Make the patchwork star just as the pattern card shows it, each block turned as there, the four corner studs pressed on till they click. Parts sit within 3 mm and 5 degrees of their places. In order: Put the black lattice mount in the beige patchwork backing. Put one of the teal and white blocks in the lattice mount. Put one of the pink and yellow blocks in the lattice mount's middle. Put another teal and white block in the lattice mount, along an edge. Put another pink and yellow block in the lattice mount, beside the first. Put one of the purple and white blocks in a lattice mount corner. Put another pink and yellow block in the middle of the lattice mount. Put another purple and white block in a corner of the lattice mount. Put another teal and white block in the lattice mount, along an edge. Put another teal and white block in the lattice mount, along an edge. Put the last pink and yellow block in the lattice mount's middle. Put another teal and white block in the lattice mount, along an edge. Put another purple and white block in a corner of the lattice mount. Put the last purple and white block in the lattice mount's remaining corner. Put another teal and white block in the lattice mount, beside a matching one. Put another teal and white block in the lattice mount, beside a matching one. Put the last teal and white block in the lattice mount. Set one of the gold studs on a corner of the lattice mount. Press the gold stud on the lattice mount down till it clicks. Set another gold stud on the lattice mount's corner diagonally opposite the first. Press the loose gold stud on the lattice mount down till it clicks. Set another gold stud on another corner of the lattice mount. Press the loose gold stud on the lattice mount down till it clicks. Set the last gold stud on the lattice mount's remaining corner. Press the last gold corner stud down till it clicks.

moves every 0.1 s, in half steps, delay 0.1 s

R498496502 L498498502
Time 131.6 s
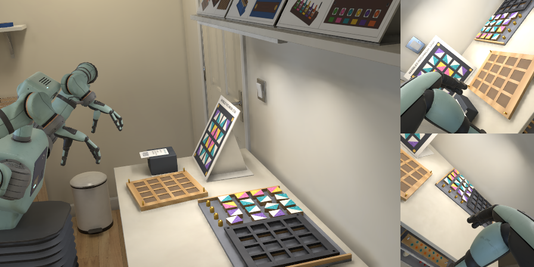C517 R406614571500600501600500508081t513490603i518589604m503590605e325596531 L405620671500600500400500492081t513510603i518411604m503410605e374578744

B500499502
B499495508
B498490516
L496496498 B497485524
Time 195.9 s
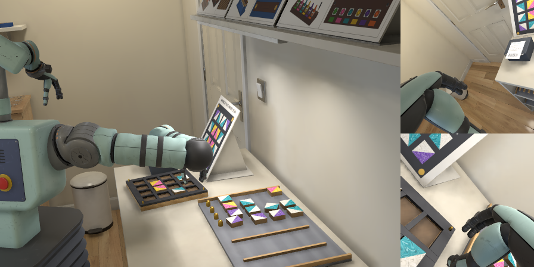C517 R488661630500600501595500531041t513512605i518566606m503566606e491606552 L364586657500600500477499403081t513510603i518411604m503410605e284533631

R596500428498504499500e496408432 Le504500501
R591500432498504499500e489404455
R583502434501504498500e480378490
R581506435500504500500e466348545
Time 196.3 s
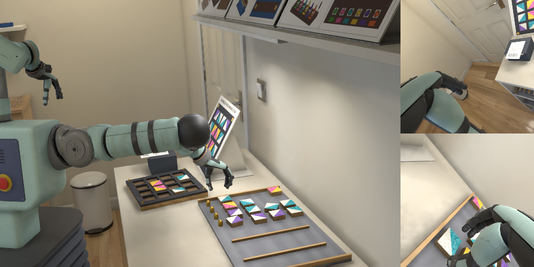C517 R509662615501600500596499529041t513512605i518566606m503566606e488581543 L364586657500600500477499403081t513510603i518411604m503410605e284533631

R586508432500504500500e464376561
R596502428500506500500
R598506424
R596510423500504500500
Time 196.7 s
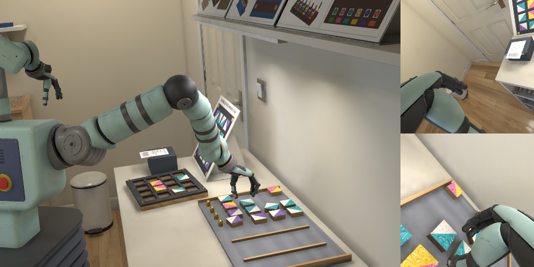C517 R530664600500600500596500527042t513512605i518566606m503566606e483565551 L364586658500600499477499403081t513510603i518411604m503410605e284533631

R591512426501506498500
R572510440
R547506460
R523504479
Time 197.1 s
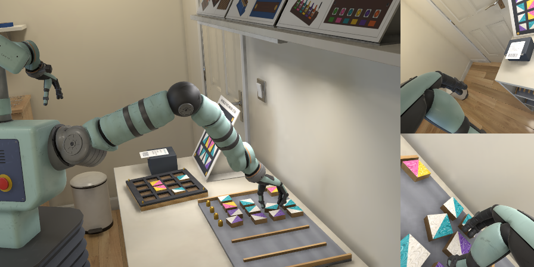C517 R547667587500600500597500525042t513512605i518566606m503566606e485570548 L364585657500600500477500403081t513510603i518411604m503410605e284533631

R507498492
hold
hold
hold
hold
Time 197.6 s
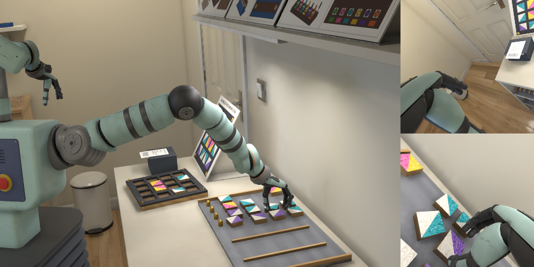C517 R548668586501600500597499524042t513512605i518566606m503566606e486571547 L364586657500600500477499403081t513510603i518411604m503410605e284533631

hold
R496498499
hold
R496496499
hold
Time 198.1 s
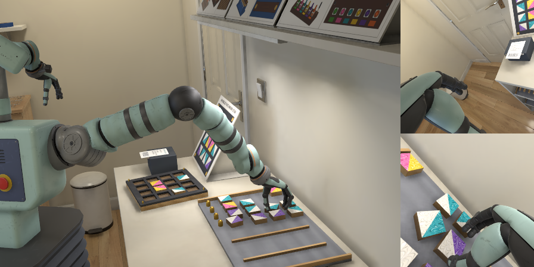C517 R548668586501600500597499524042t513512605i518566606m503566606e486571547 L364586657500600500477499403081t513510603i518411604m503410605e284533631

hold
R496506499t500499500i500502500m500502500
R498518499499502502500
R499520497
R497518497t500499500
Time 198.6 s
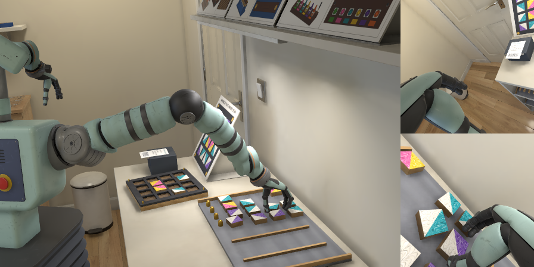C517 R548671586500600500597500523044t513511605i518567606m503568606e487576544 L364586657500600500477499403081t513510603i518411604m503410605e284533631

R496508499
hold
hold
Rt500503500i500497500m500496500
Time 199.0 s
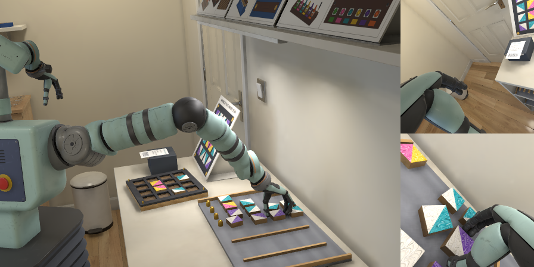C517 R548673586500600500597500523044t513511605i518568606m503568606e487578543 L364586657500600500477499403081t513510603i518411604m503410605e284533631

Rt500505500i500495500m500494500
Rt500505500i500495500
Rt500505500i500494500m500494500
Rt500502499i500498499m500498499
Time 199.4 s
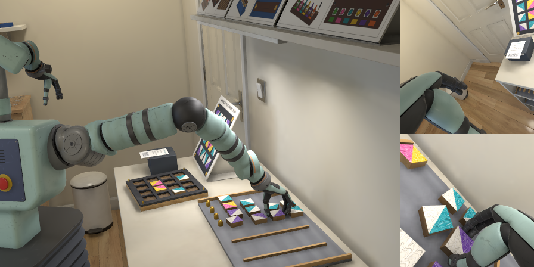C517 R548673586500600500597500523037t513514605i518563606m503563606e487578543 L364586657500600500477499403081t513510603i518411604m503410605e284533631

Rt500508499i500495499m500497499
Rt501514497i499493498m500496498
Rt501515498i499492499
R497494497i500491499m500495499
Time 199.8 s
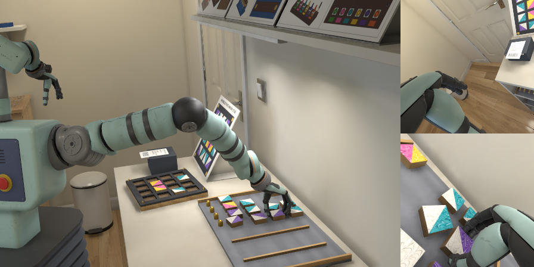C517 R548673586500600500597500523036t513515604i517563605m503563605e487578543 L364586657500600500477499403081t513510603i518411604m503410605e284533631

R497482497
R496468500500498500500
R491464513501494498500
R482464530501488498500
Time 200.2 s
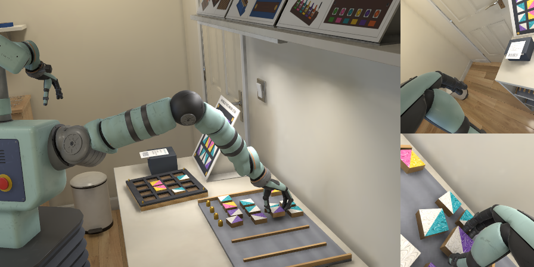C517 R548668588500600500597500525035t513515605i518562606m503563605e486572546 L364586657500600500477500403081t513510603i518411604m503410605e284533631

R469466559500476500500
R454470585500464500500e498494510
R445478599502458501500
R439486603502454501500
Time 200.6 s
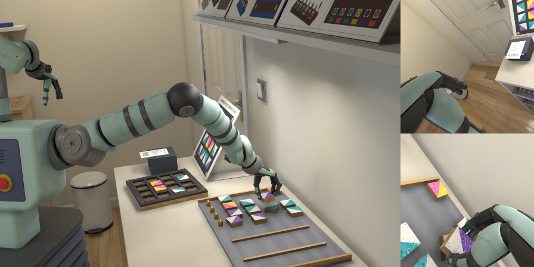C517 R539663605500600500588500548035t513515605i518562606m503563605e486571548 L364586658500600500477499403081t513510603i518411604m503410605e284533631

R437488602500452500500
R435488601502452501500
R429490601502452501500
R423494601502452501500
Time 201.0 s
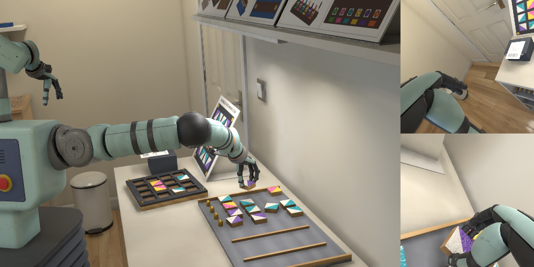C517 R525661628500600500565500576035t513515605i518562606m503563605e490593543 L365585657499600500477500403081t513510603i518411604m503410605e284533631

R419496599502452501500
R417496594502452501500
R416498590502452501500
R413500587502452501500
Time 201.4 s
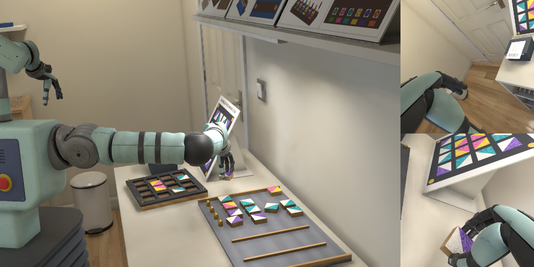C517 R507662650500600500533500594035t513515605i518562606m503563605e490608555 L364586658500600500477500403081t513510603i518411604m503410605e284533631

R410502583502452501500
R407504580502454501500
R404504577502454501500
R403506574502454501500
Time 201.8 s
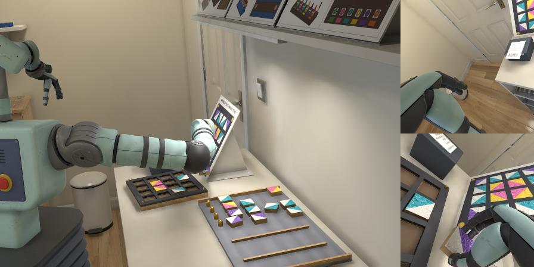C517 R487663668500600500497500600035t513515605i518562606m503563605e487618572 L364586657499600500477500403081t513510603i518411604m503410605e284533631

R405506568502456501500
R410506560500460500500
R432504542500472500500
R456502524503482499500
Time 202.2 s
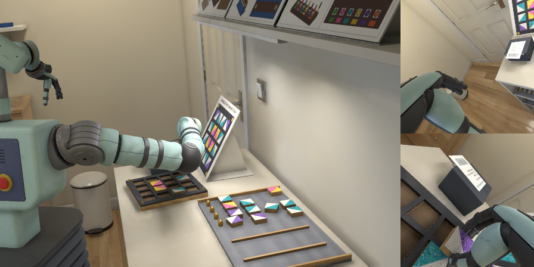C517 R469665682499600499468501595035t513515605i518562606m503563605e480623587 L364586658500600500477499403081t513510603i518411604m503410605e284533631

R479500509
R493496502
hold
hold
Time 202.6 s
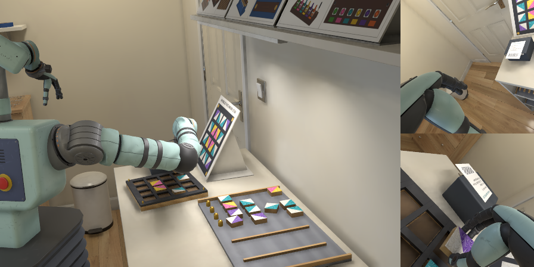C517 R466666683500600500464500593035t513515605i518562606m503563605e479624589 L364586657500600500477500403081t513510603i518411604m503410605e284533631

hold
hold
R499496497
hold
R499496497
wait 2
R498506499
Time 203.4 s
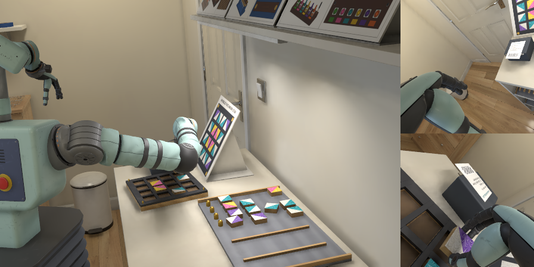C517 R466666683500600500465500594035t513515605i518562606m503563605e479624589 L364586657500600500477499403081t513510603i518411604m503410605e284533631

R498514499498498499500
R498516499
R496514499500500500500
R496510499
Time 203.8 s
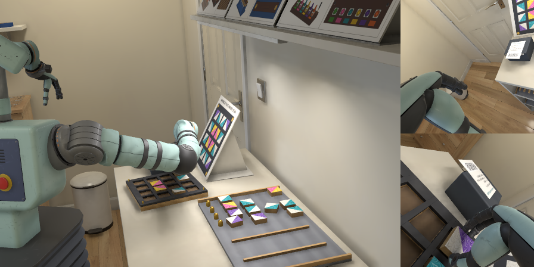C517 R466670683500600500464500593035t513515605i518562606m503563605e478626589 L364586658500600500477499403081t513510603i518411604m503410605e284533631

R498506499
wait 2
Rt500511498i499493499m501496499
Rt500504500i500498500m500499500
Rt500499500i500501500m500501500
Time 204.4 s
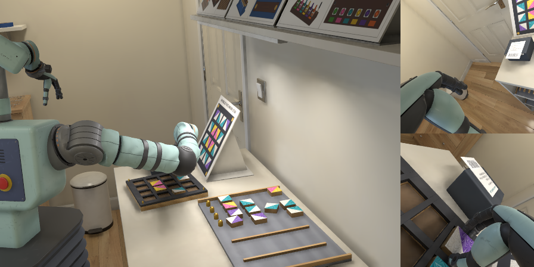C517 R466671683500600500464500593036t513514605i518562606m503563605e477626589 L364586657500600500477500403081t513510603i518411604m503410605e284533631

Rt500499500i500501500
Rt500499500i500502500m500502500
Rt500498500i500503500m500503500
hold
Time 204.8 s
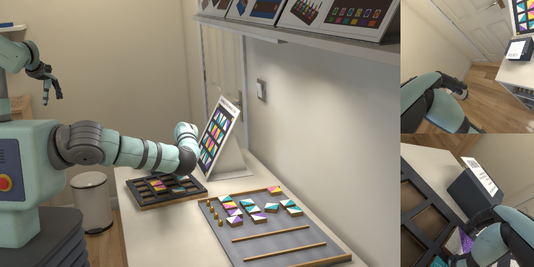C517 R466671683500600500464500593039t512512605i518564606m503564605e477626589 L364586657500600500477499403081t513510603i518411604m503410605e284533631

Rm500503500
R496494499i500502500
R499484497t500498500
R499472497t501500500
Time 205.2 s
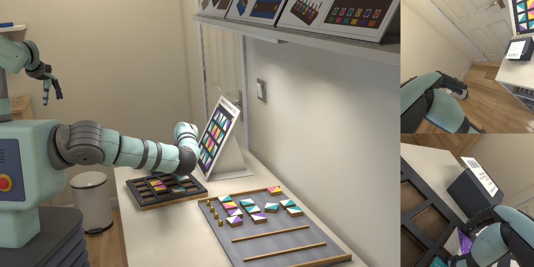C517 R466671683500600500464500593043t512511605i518567606m503567605e477626589 L364586658500600500477499403081t513510603i518411604m503410605e284533631

R504466495500504500500t500501500m500499500
R513464490500508500500i500499500
R533458474500520500500
R558452460500534500500t500501500
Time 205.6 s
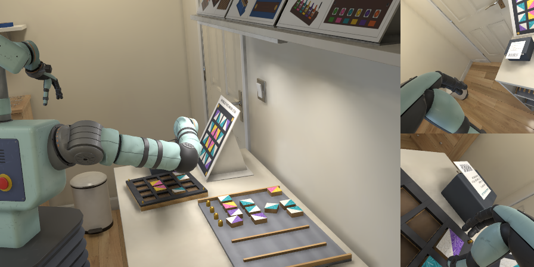C517 R469664682500600500469500595043t513511605i518567606m503567605e481621586 L364586658500600500477499403081t513510603i518411604m503410605e284533631

R578454448500546500500
R589462442500552500500
R594470440500554500500
R593478442500554500500
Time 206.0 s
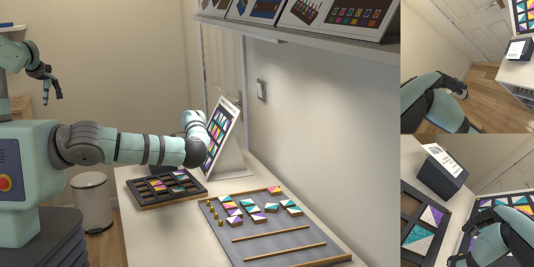C517 R487655670500600500504500600042t513512605i518566606m503567605e488612572 L364586657500600500477499403081t513510603i518411604m503410605e284533631

R591484441500554500500
R591490441498554499500
R593498442498554499500
R593504442501554498500
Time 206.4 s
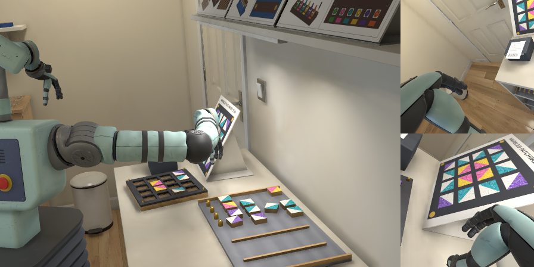C517 R508653657499600500545500589042t513512605i518566606m503567605e491605562 L364586657500600500477499403081t513510603i518411604m503410605e284533631

R593512442499554497500
R594518440498554499500
R592526439498554499500
R591532441499554497500
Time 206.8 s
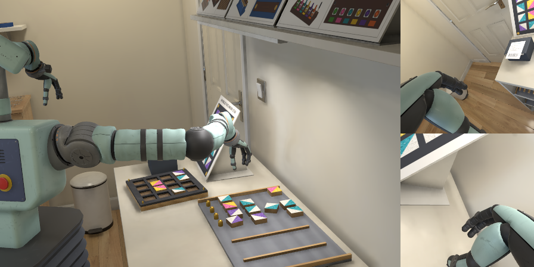C517 R530657644499600500577501563042t513512605i518566606m503567605e491604558 L364586657500600500477500403081t513510603i518411604m503410605e284533631

R588538444499552497500
R580540447499548497500
R558532460499536497500
R535520477499522497500
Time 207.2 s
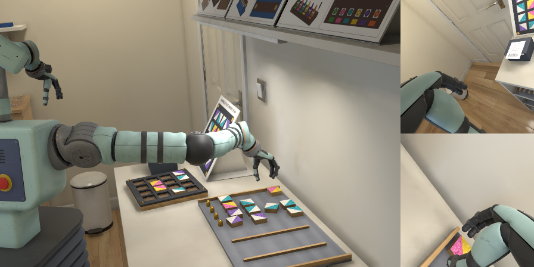C517 R549665633499600500595500531042t513512605i518566606m503567605e490609561 L364586657500600500477500403081t513510603i518411604m503410605e284533631

R513510488
R500502496500502500500
R496496499
hold
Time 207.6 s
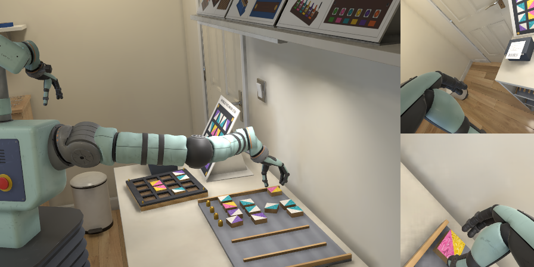C517 R552668630500600500597500524042t513512605i518566606m503567605e490610562 L364586657500600500477499403081t513510603i518411604m503410605e284533631

hold
hold
R498508499t500499500i500502500m500501500
R498520499501500498500
R498520499
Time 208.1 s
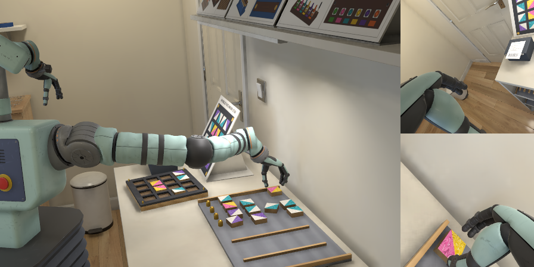C517 R552669631500600500597500524043t513512605i518567606m503567605e490611563 L364586657500600500477499403081t513510603i518411604m503410605e284533631

R496518499m500501500
hold
hold
R499496497
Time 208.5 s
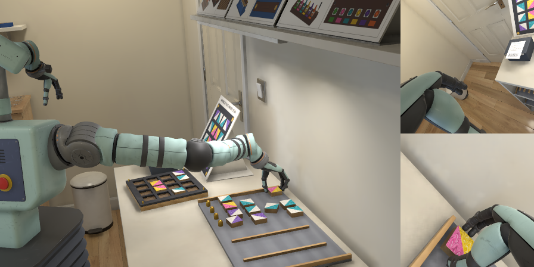C517 R552673631500600500597500524044t513511605i518568606m503568605e489613563 L364586657500600500477499403081t513510603i518411604m503410605e284533631

hold
R496496499
hold
Rt500503500i500497500m500497500
Rt500505500i500495500m500495500
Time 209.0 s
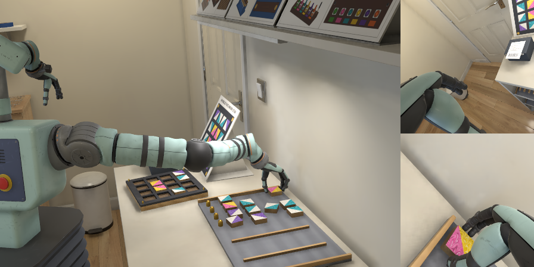C517 R552673631500600500597500524043t513512605i518568606m503567605e489613563 L364586657500600500477499403081t513510603i518411604m503410605e284533631

Rt500505500i500495500m500495500
Rt500505500i500494500m500495500
Rt500503499i499498499m500499499
Rt500508499i499495499m500498499
Rt501514497i499492498m500497498
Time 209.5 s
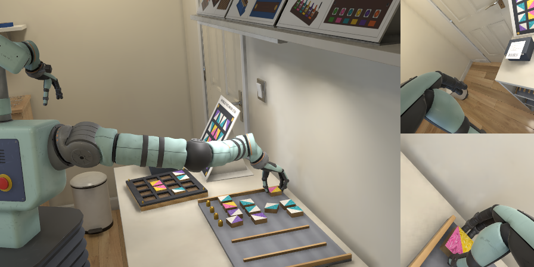C517 R552673631500600500597500524037t513514605i518564605m503564605e489613563 L364586657500600500477499403081t513510603i518411604m503410605e284533631

Rt501515497m500496499
R498494499i500491498m500495499
R498480499
R494468498
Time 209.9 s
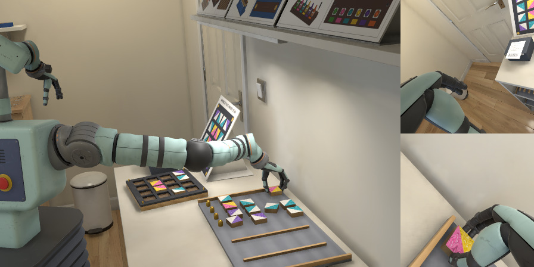C517 R552673631500600500597500524035t513516604i518563605m503564605e489612563 L364586657500600500477499403081t513510603i518411604m503410605e284533631

R478462500
R456462509
R424462518499498502500
R396466524499496502500
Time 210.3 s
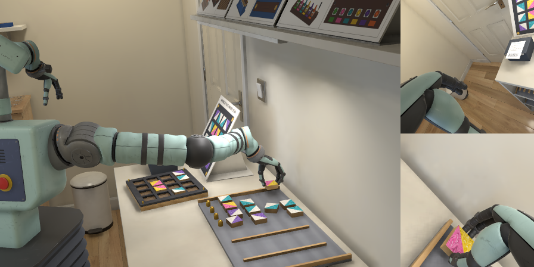C517 R546665632501600500597499524035t513516604i518563605m503564605e491607559 L364586657500600500477499403081t513510603i518411604m503410605e284533631

R382476527500494500500
R377484530499494502500
R377492530499496502500
R377496530499496502500
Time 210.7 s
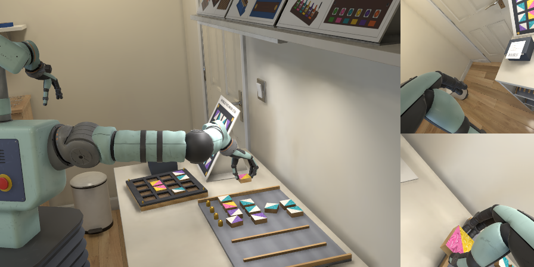C517 R520661639501600500596499528035t513516604i518563605m503564605e491605558 L364586657500600500477499403081t513510603i518411604m503410605e284533631

R378498528499494502500
R375500529499494502500
R375504529499496502500
R376506532499496502500
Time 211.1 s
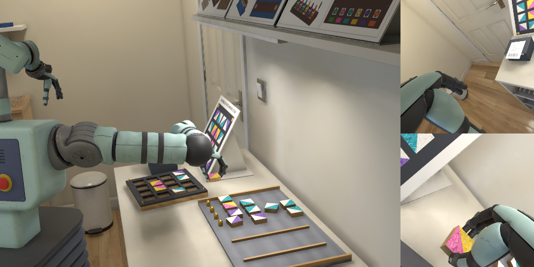C517 R494662645501600500595499531035t513516604i518563605m503564605e489612567 L364586657499600500477499403081t513510603i518411604m503410605e284533631

R379510530499494502500
R386512529
R410510521500496500500
R439506513
